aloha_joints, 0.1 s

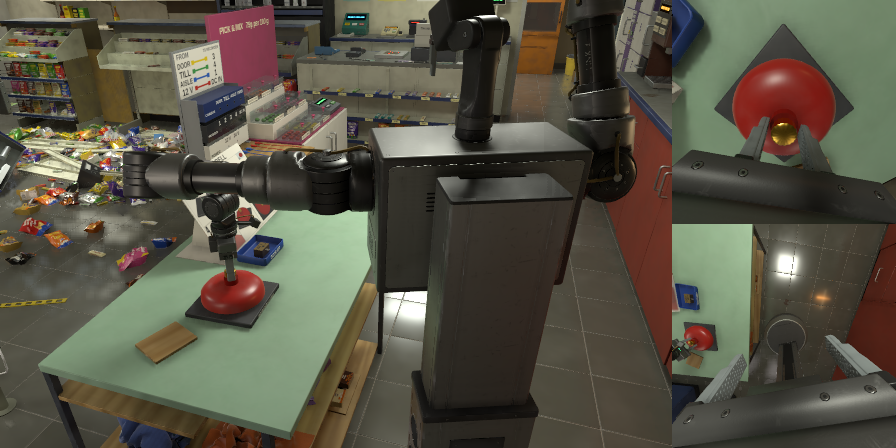R joints 167 -3 -146 87 -25 79 -170, 450 -78 1393, 0 0 -100, 0 -100 0, 110. L joints 90 79 -112 109 -69 -7 -139, 368 531 882, 0 0 -100, -98 -21 0, 41. Torso joints 780. Base. Camera -776 280 1623, 88 -4 -47, -5 -100 -2
[1.575, 1.372, -1.958, 1.902, -1.207, -0.124, -2.418, 0.37, 2.913, -0.058, -2.552, 1.523, -0.428, 1.379, -2.975, 1.00, 0.780, 0.000, 0.000, 0.000]

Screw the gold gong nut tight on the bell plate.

[1.547, 1.373, -1.923, 1.898, -1.218, -0.124, -1.853, 0.37, 2.913, -0.058, -2.553, 1.522, -0.428, 1.380, -2.976, 1.00, 0.779, 0.000, 0.000, 0.000]
